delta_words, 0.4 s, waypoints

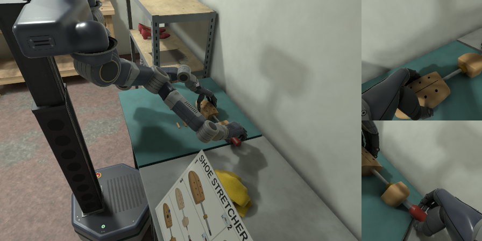R 279 725 729, 38 90 19, 73 -42 54, 31, tips 15 21 124, 21 67 125, 4 66 125, -12 66 122, -28 65 109. L 170 732 952, 10 97 -24, -92 0 -39, 76, tips 15 -3 124, 21 -94 126, 4 -94 125, -12 -92 121, -27 -93 108. Base. Camera 1556, 3 65 76, 100 -4 0

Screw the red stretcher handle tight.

R right 0 close 9t501510498i500496499m500496499r500495500l501497500 L up 1 tipaway 0 close 15t504453491i499528499m500512499r501505500l500501500 B500500500
